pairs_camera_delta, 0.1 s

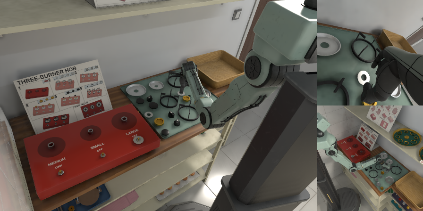R 155 -109 1460, -9 76 64, 25 -61 75, 33, tips 21 20 132, 21 92 134, 8 52 89, -13 48 80. Base. Camera 909, 9 -75 -65

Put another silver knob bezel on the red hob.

position x=+1 y=-1 z=+8 rotation rx=+0.4 ry=+0.5 rz=+0.2 grip=+1 thumb thumb_x=+0 thumb_y=+0 thumb_z=+1 index index_x=+0 index_y=+0 index_z=+0 middle middle_x=+0 middle_y=+0 middle_z=+0 ring ring_x=+0 ring_y=+0 ring_z=+0
